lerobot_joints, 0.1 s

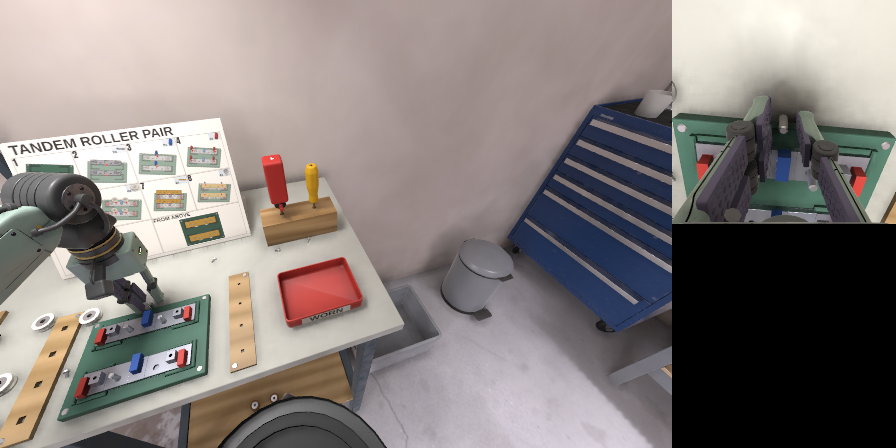R joints -89 100 80 109 -102 -97 -28, 611 250 38, 0 0 -100, 10 -99 0, 21. Torso joints 601. Base. Head -18 43. Camera 235 -26 487, 70 -23 -68, -31 -95 0
{"j1.pos": -88.7, "j2.pos": 99.5, "j3.pos": 79.7, "j4.pos": 109.4, "j5.pos": -102.5, "j6.pos": -96.6, "j7.pos": -28.0, "grip.pos": 18, "t1.pos": 601.2, "forward.pos": 0.0, "left.pos": 0.0, "turn_left.pos": 0.0, "pan.pos": -17.9, "tilt.pos": 42.5}

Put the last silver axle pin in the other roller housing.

{"j1.pos": -88.8, "j2.pos": 99.3, "j3.pos": 80.0, "j4.pos": 109.6, "j5.pos": -102.1, "j6.pos": -96.4, "j7.pos": -28.1, "grip.pos": 18, "t1.pos": 601.3, "forward.pos": 0.0, "left.pos": 0.0, "turn_left.pos": 0.0, "pan.pos": -17.9, "tilt.pos": 42.5}
